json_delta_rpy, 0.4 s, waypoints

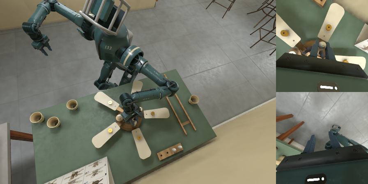R 372 -356 195, 0 0 -100, -91 -42 0, 44. L 339 499 193, 10 49 -87, 98 -20 0, 22. Base. Camera 519 558 1024, -39 -20 -90, -64 76 11

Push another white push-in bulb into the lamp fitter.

{"right": {"position": {"x": 0.0, "y": -0.1, "z": 0.0}}, "left": {"position": {"x": 0.5, "y": 0.0, "z": -13.4}, "rotation": {"roll": 0.0, "pitch": -0.1, "yaw": 0.0}, "grip": 0.00}, "base": {"forward": 0.1, "left": 0.0, "turn_left": 0.0}}
